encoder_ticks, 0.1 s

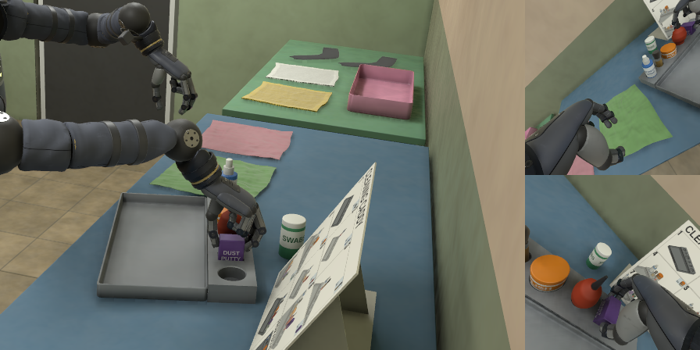R joints 60 74 -67 98 58 -55 40, 562 -440 67, -1 -2 -100, 99 -15 0, 42, tips 15 18 124, 23 74 125, 6 74 126, -10 43 56, -22 41 51. L joints 76 35 -68 118 56 -85 52, 505 53 173, 0 0 -100, -91 42 0, 41, tips 15 -18 124, 23 -75 125, 7 -75 126, -10 -40 66, -21 -39 60. Torso joints 660. Base. Camera 286 -1568 669, 25 89 -37, 97 -24 9
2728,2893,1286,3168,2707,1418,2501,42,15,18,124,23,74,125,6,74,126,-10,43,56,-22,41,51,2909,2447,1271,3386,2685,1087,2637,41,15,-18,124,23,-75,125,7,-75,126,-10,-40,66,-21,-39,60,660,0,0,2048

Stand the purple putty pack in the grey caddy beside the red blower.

2727,2892,1286,3166,2707,1420,2500,41,15,16,124,23,75,125,6,75,126,-10,42,56,-21,41,51,2909,2446,1271,3385,2685,1086,2637,41,15,-19,124,23,-75,125,7,-75,126,-10,-41,66,-21,-39,60,660,0,0,2048
